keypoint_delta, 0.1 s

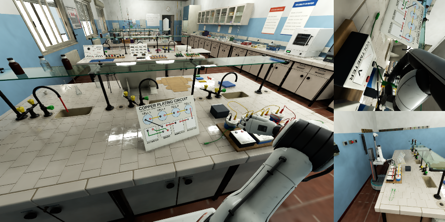R 536 573 640, 13 46 88, -98 -6 18, 0, tips 25 53 154, 26 80 157, 9 64 89, -15 61 79, -31 59 72. Base. Camera 1599, 0 58 81, 100 0 0

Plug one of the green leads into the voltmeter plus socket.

R500505500505501500496500502t501508497i501492496m500500500r500500500l501500500 B500500500
